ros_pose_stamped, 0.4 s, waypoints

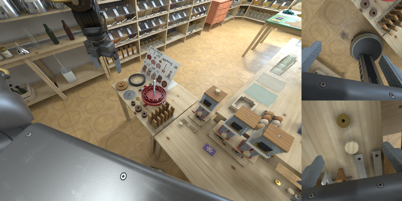R 352 -735 61, 0 0 -100, 85 -53 0, 110. L 472 361 509, 0 0 -100, 0 -100 0, 110. Base. Camera 121 24 832, 57 20 -80, 33 -94 0
right_pose: {position: {x: 0.3516, y: -0.7347, z: 0.0609}, orientation: {x: 0.875, y: 0.483, z: -0.002, w: 0.001}}
right_gripper: {position: 0.1100}
left_pose: {position: {x: 0.4716, y: 0.3612, z: 0.5086}, orientation: {x: 1.000, y: 0.000, z: 0.000, w: 0.000}}
left_gripper: {position: 0.1100}
base: {forward: 0.0000, left: 0.0000, turn_left: 0.000}

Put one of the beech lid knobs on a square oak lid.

right_pose: {position: {x: 0.3519, y: -0.7349, z: 0.0334}, orientation: {x: 0.876, y: 0.483, z: -0.001, w: 0.002}}
right_gripper: {position: 0.0700}
left_pose: {position: {x: 0.4714, y: 0.3611, z: 0.5086}, orientation: {x: 1.000, y: 0.000, z: 0.000, w: 0.000}}
